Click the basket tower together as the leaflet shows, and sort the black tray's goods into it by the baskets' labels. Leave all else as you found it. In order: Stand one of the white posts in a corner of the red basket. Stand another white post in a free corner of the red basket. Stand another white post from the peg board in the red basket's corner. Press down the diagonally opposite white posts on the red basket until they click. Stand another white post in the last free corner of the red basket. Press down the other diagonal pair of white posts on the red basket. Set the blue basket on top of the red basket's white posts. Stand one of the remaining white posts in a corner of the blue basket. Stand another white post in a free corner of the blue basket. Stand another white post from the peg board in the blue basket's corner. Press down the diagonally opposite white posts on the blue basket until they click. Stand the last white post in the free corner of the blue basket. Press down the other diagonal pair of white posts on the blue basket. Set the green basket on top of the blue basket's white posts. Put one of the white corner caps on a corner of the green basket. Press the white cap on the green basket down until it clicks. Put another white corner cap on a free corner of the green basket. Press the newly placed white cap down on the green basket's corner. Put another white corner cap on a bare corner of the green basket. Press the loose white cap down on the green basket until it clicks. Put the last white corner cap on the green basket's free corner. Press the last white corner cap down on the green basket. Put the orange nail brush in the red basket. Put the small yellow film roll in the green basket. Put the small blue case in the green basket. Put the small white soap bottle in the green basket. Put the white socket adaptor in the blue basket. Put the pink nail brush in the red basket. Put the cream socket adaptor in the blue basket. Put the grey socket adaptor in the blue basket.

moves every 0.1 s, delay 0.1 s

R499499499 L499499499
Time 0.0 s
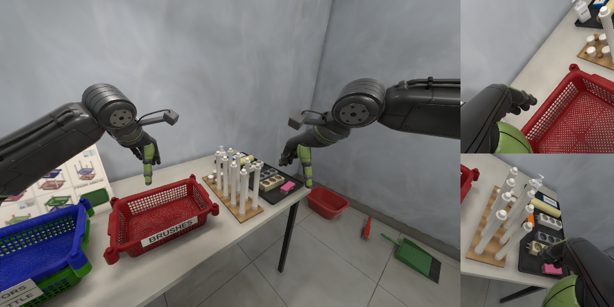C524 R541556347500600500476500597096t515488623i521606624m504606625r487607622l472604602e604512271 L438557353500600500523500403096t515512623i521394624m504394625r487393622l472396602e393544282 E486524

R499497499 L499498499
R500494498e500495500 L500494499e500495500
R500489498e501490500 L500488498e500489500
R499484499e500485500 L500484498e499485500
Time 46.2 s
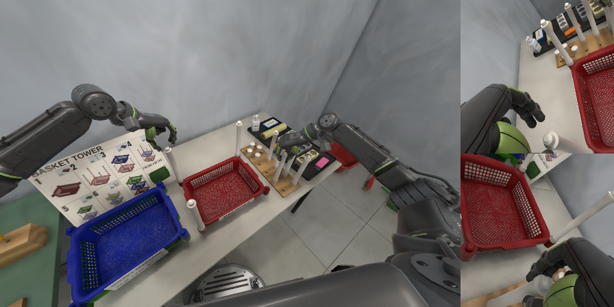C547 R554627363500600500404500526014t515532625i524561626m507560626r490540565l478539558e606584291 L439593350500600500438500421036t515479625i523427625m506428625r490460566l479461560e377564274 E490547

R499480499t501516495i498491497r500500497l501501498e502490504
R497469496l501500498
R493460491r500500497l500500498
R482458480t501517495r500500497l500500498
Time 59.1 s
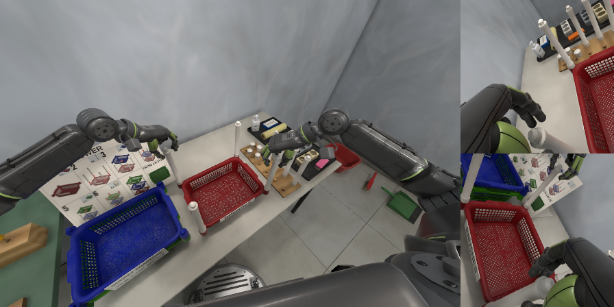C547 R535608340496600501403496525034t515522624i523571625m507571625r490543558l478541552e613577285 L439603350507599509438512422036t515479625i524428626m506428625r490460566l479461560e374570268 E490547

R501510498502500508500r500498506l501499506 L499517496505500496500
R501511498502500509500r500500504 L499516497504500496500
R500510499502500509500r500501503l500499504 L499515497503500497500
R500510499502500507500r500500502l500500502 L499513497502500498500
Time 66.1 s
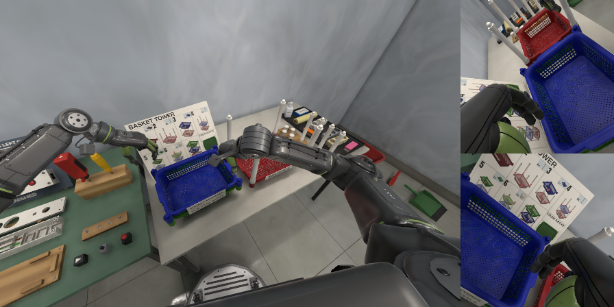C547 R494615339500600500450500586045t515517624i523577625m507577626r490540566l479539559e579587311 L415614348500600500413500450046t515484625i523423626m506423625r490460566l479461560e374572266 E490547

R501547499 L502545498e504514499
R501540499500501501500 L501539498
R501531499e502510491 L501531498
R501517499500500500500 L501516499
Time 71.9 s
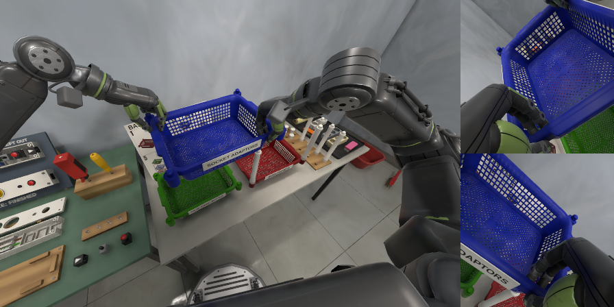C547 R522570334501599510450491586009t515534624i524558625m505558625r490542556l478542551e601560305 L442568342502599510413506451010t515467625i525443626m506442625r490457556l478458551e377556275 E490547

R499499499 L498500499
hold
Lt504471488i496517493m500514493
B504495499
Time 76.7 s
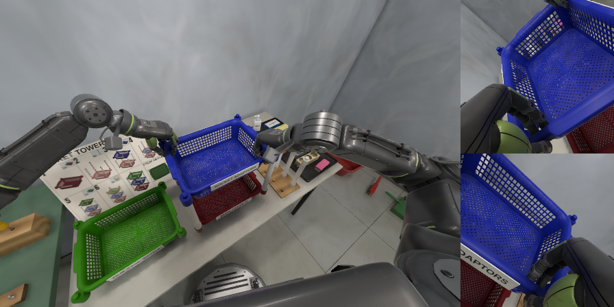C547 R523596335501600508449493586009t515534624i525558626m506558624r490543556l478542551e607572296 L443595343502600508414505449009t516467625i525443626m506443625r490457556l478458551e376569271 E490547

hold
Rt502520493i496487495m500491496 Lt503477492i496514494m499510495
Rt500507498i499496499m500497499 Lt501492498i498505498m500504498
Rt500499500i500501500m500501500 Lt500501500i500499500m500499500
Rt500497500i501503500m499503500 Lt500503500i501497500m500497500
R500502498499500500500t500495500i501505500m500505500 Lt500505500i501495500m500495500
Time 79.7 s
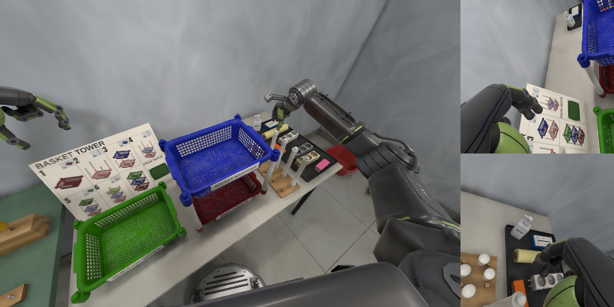C547 R550608399500600500500500600051t515514624i524580625m506580625r490541566l479539560e590574310 L385559324500600500457500410065t515493624i524413625m506413625r490460566l478461559e362552241 E490547

R503509499
R505518498t500505500i500495500m500496500
R505521498t500504500i500495500m500496500
R504520499t500504500i500495500m500496500
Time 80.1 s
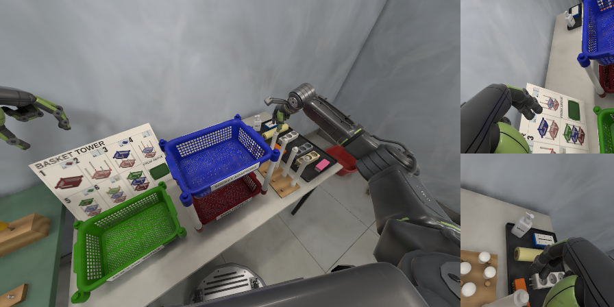C547 R551612399500600500500500600042t515518624i524575625m506576625r490541566l479539560e591576309 L385559324500600500457500410065t515493624i524413625m506413625r490460566l478461559e362552241 E490547

R502520499t500504500i500495500m500496500
R500520499t500504500i500495500m500496500e499505498
R500519499t500504500i500495500m500496500
R501517499t500504500i500495500m500496500
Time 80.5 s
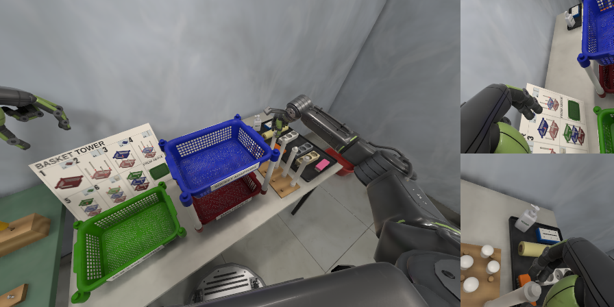C547 R552622399500600500500500600032t515523625i524569625m506571625r490541566l479539560e591579308 L385559324500600500457500410065t515493624i524413625m506413625r490460566l478461559e362552241 E490547

R501511499t500505500i500495500m500496500
R501502499t500505500i500495500m500496500
Rt500505500i500495500m500496500
Rt500505500i500495500m500496500
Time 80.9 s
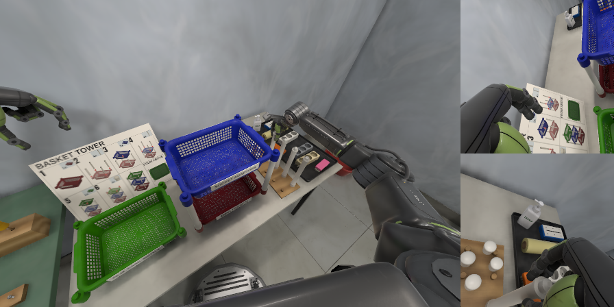C547 R552627399501600500500500600021t515528625i524562625m506566625r490541566l479539560e590581307 L385559324500600500457500410065t515493624i524413625m506413625r490460566l478461559e362552240 E490547

Rt500505500i499495500m500496500
Rt500500499i499500500m500496501
Rm500496500
R501498499t500507498i499495498m500499499
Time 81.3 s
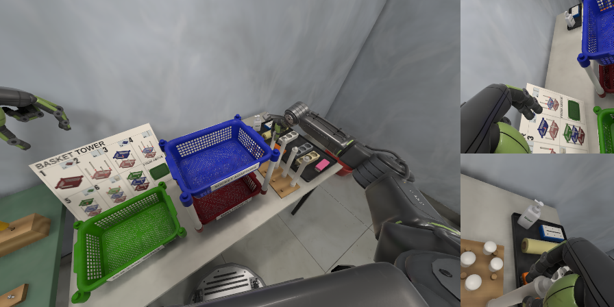C547 R552627399501600500500500600016t515530625i524560626m506562625r490541566l479539560e590581308 L385559324500600500457500410065t515493624i524413625m506413625r490460566l478461559e362552241 E490547

R501490499t501517496i499491498m500497498r500500498l500501498
R500480499t501521494i499490497m500495497r500500497l501500497
R498468498t502518495i498490497m500493497l501501497
R495457497500498500500i498489496r500500497l501501497
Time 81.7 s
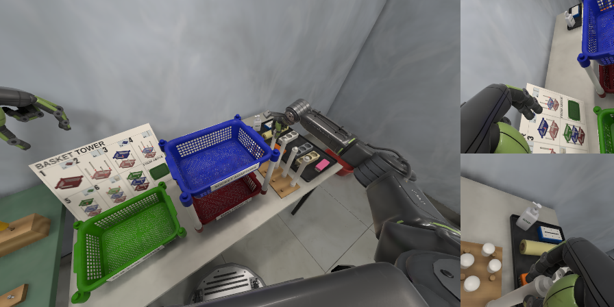C547 R552623399500600500500500600013t514532624i524559626m506562625r490541564l479539558e591579308 L385559324500600500457500410065t515493624i524413625m506413625r490460566l478461559e362552240 E490547

R489447495500494500500r500500497
R483441493500491500500l500500498
R478439491500490500500t503517495r500500497l500500498e493475511
R476439490500490500500e490473512
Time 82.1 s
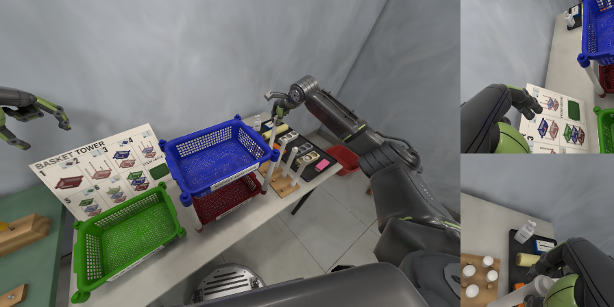C547 R547601397500600500492500600013t514532624i525559626m507561625r490541561l479540555e590572311 L385559324500600500457500410065t515493624i524413625m506413625r490460566l478461559e362552240 E490547

R475439490500489500500r500501497l500501498
R474440490500489500500
R473441489500490500500
R471442488499490500500t503517495r499501498l500501498
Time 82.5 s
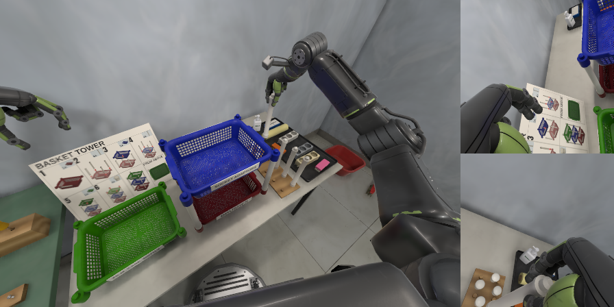C547 R536574393500600501476500597013t515532624i525559626m507561625r490541558l479541552e585560316 L385559324500600500457500410065t515493624i524413625m506413625r490460566l478461559e362552241 E490547

R467445486499490500500
R462449485500490500500
R457456483500490500500
R452462480500490500500e467471504
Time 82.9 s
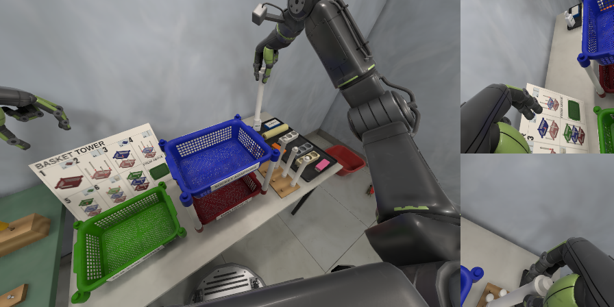C547 R521550388500600500461500592013t515532625i525559626m507561625r490542556l478542551e572546321 L385559324500600500457500410065t515493624i524413625m506413625r490460566l478461559e362552240 E490547

R447470478501490501500
R445477477501490501500
R443485476500490500500
R442490476500490500500t504517494i497489496r500501500
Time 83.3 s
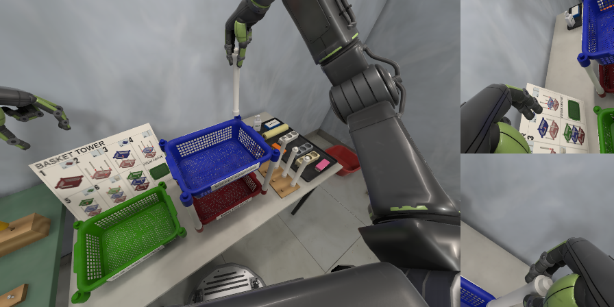C547 R497537379500600500448500585013t515532625i525559626m507561625r490542556l478542551e557536323 L385559324500600500457500410065t515493624i524413625m506413625r490460566l478461559e362552241 E490547

R441494475500490500500
R441497475500490501500
R441500475500490501500
R442502475500490501500e460488489
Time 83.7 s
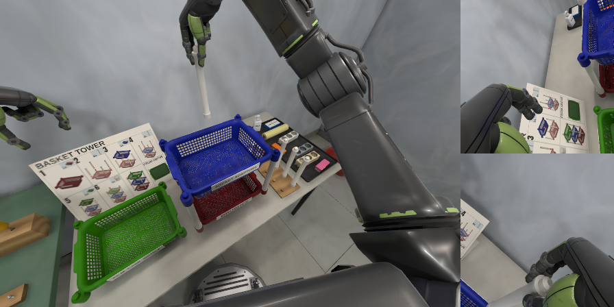C547 R470534369500600500435500576013t516532624i524559626m507561625r490543556l478542551e539532322 L385559324500600500457500410065t515493624i524413625m506413625r490460566l478461559e363552241 E490547

R444505476500491500500e466482485
R450507478500492500500m499492497e470481483
R460508482500493501500t504520493i497487495m499491496e474486485
R471508487500494501500t504522492i497486495e480492488
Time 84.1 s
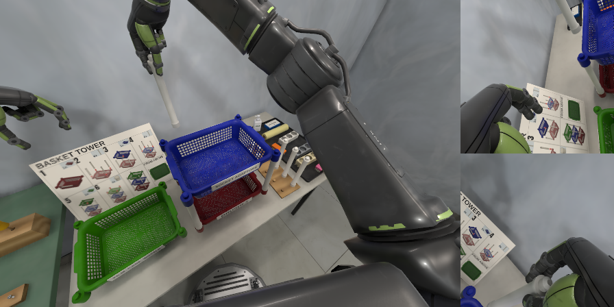C547 R445537359501600500425501566013t516532624i524559626m506561625r490543556l478542551e524525316 L385559324500600500457500410065t515493624i524413625m506413625r490460566l478461559e363552241 E490547

R486505493t503524491m500491495e488496493
R498501498
Rm500491496
hold
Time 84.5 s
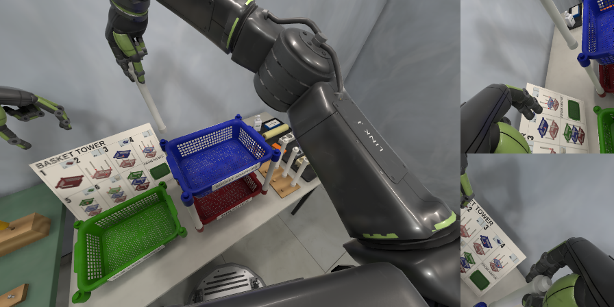C547 R437539356500600500422501562012t516532624i524559626m506560624r490543556l478542551e519523313 L385559324500600500457500410065t515493624i524413625m506413625r490460566l478461559e363552241 E490547

Rt502520493i498487495m499493497
Rt501516495i498488496m499494497
R502499498
hold
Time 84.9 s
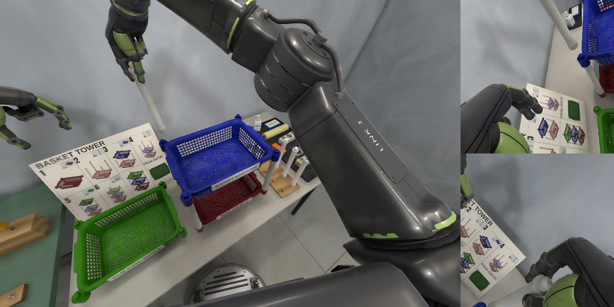C547 R437539356500600500422500562012t516532624i525559626m506560625r490543556l478542551e519523313 L385559324500600500457500410065t515493624i524413625m506413625r490460566l478461559e363552241 E490547

R503499498
hold
hold
hold
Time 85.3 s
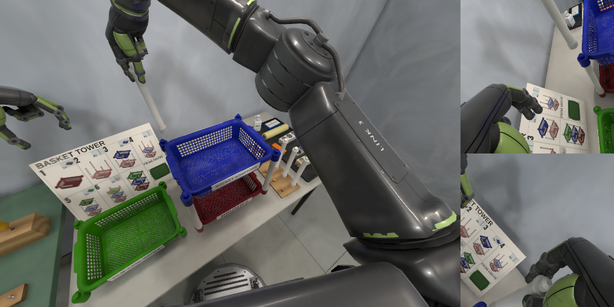C547 R437539356500600500422500562013t516532625i524559626m506560624r490543556l478542551e520523313 L385559324500600500457500410065t515493624i524413625m506413625r490460566l478461559e363552241 E490547

R501507491500500502500
R500514485499500503500e517505508
R502513489e513501505
R503507495t502519494i497487495e505499501
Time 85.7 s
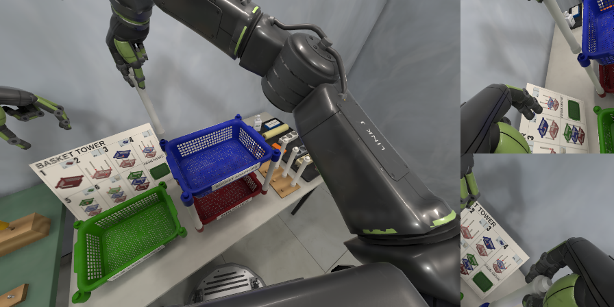C547 R436543353498600499422499562013t516532625i524559626m506560624r490543556l478542551e524524315 L385559324500600500457500410065t515493624i524413625m506413625r490460566l478461559e363552241 E490547

R501507498t502520493m500493497e502499499
R501507498e501500500
R501507499e503501500
R502507499e502500500
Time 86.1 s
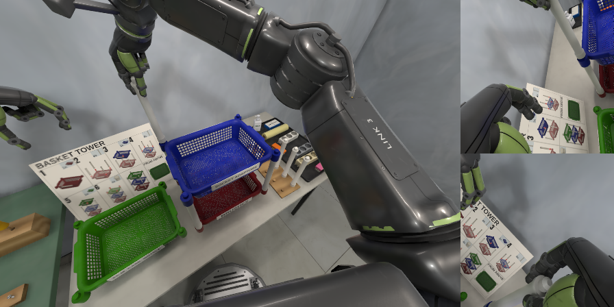C547 R436546352497600499422499562012t515532624i524559626m506560624r490543556l478542551e526523316 L385559324500600500457500410065t515493624i524413625m506413625r490460566l478461559e363552241 E490547

R502504499
hold
Rt503522492i497486494m500492496
R501501499t503523492i497485494
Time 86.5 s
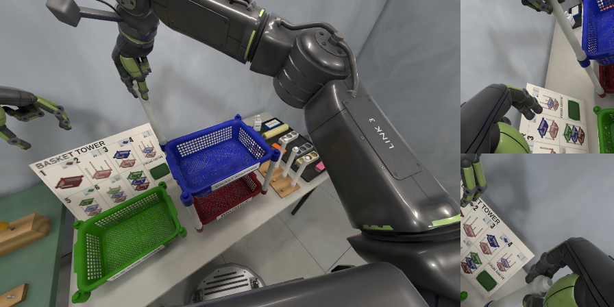C547 R436548352497600499422498562012t515532624i524559626m506560624r490543556l478542551e527523316 L385559324500600500457500410065t515493624i524413625m506413625r490460566l478461559e363552241 E490547

Rt502518495i498489496m500494498
Rt501506498i499496499m500498499
R502500499t500499500i500501500m500501500e498499499
Rt500497500i500503500m500503500e499497498
R501498499t500496500i500505500m500505500
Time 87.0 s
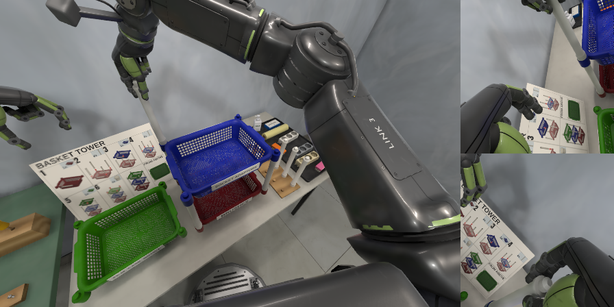C547 R436548352497600499422499562014t515531625i524559626m506561624r490543556l478542551e527523316 L385559324500600500457500410065t515493624i524413625m506413625r490460566l478461559e363552241 E490547

R501488498t500484499i500519499m500518500r500500503l500498504e495493495
R501477498t500483499i499520499m500518500r500499504l500499503e492488491
R502472498t500488500i499514500m500512501r500498507l501498506
R505472498t500496500r500499504l501499503
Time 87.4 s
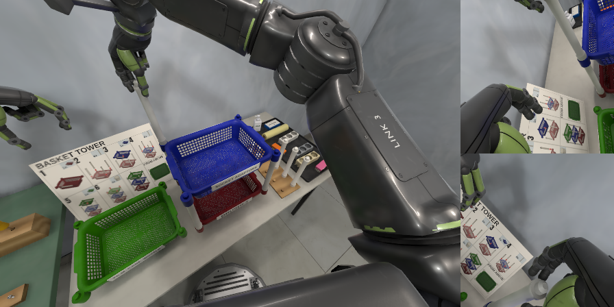C547 R436544352497600499422499562043t515518624i524575625m506576625r490542559l478540553e526519314 L385559324500600500457500410065t515493624i524413625m506413625r490460566l478461559e363552241 E490547

R518477503500499501500r500501503l500500502
R534486507500498500500i500499500r500500502l500500502
R550497511500497500500r500500502l501499502
R560508511500496500500l501499503
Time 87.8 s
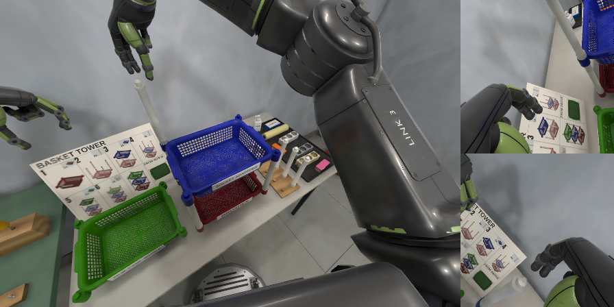C547 R444534354497600499421498561051t515514624i523580626m506580626r490542563l478540557e531516314 L385559324500600500457500410065t515493624i524413625m506413625r490460566l478461559e363552241 E490547

R563516510500495500500r500499501
R561521507500495500500r500499501
R558526504500495499500r500499501e555522503
R557529501500495499500e554522498
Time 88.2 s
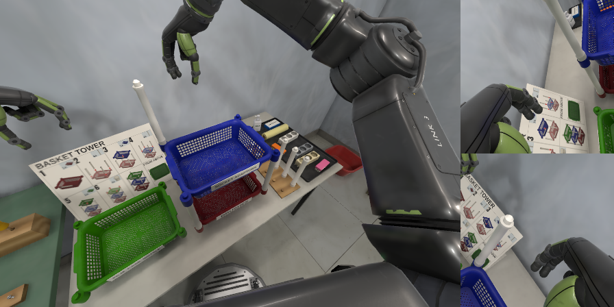C547 R469541358497600499417498556051t515514624i523580626m506580626r490541565l479539560e556524319 L385559324500600500457500410065t515493624i524413625m506413625r490460566l478461559e362552241 E490547

R556531500500495499500e551526495
R556533500500495499500e548527491
R556534500499495500500e547527486
R556535499499496500500
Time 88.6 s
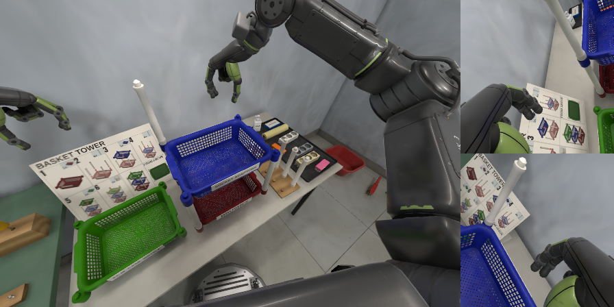C547 R494555359498600500413499549051t515514624i523580626m506580626r490540566l479539560e580535317 L385559324500600500457500410065t515493624i524413625m506413625r490460566l478461559e363552241 E490547

R555534498500496499500
R555534497500495499500
R555533497500495500500
R556532498500495500500
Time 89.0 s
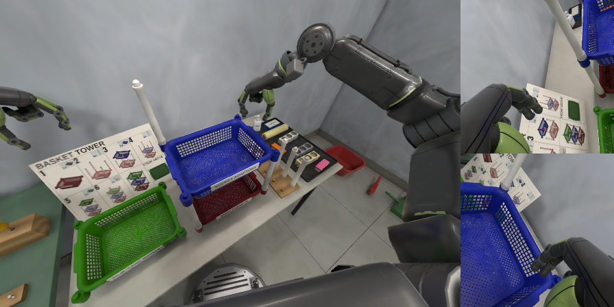C547 R518571358499600500410499543051t515514624i523580626m506580626r490540566l479539560e599547307 L385559324500600500457500410065t515493624i524413625m506413625r490460566l478461559e362552241 E490547

R557530499500495499500e528511470
R558529499500495499500
R558528500500495500500
R557529500500495500500
